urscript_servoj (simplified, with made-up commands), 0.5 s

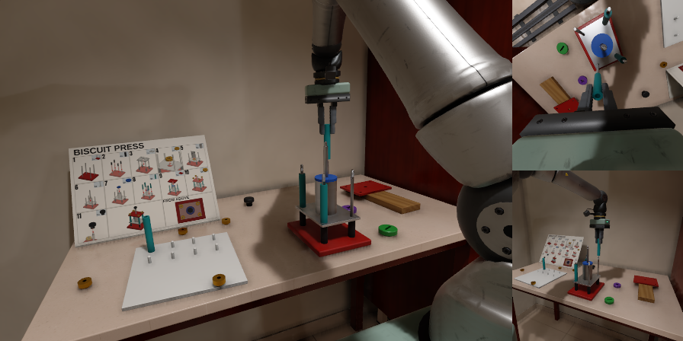R joints -14 34 -43 80 23 75 -8, 591 -137 285, 0 0 -100, 37 93 0, 17. Torso joints 517. Base. Camera -114 316 387, 92 -31 -24, -34 -94 -6
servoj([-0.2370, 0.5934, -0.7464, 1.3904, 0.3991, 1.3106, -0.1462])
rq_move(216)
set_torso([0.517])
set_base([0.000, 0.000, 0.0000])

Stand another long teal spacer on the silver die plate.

servoj([-0.2390, 0.5976, -0.7404, 1.4166, 0.4027, 1.2812, -0.1499])
rq_move(255)
